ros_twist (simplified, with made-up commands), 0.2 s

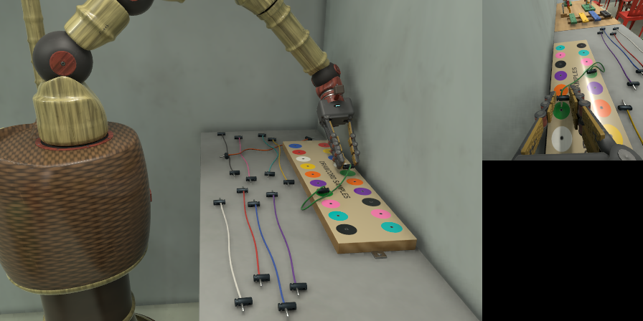R 693 -223 73, -18 -75 -64, -95 29 -7, 28. Base. Camera 56 -1056 475, 35 86 -37, 93 -37 0

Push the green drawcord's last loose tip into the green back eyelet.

twist: {linear: {x: 0.005, y: -0.006, z: 0.001}, angular: {x: 0.00, y: 0.00, z: 0.00}}
gripper: {position: 0.027}
cmd_vel: {linear: {x: 0.000, y: 0.000}, angular: {z: 0.00}}
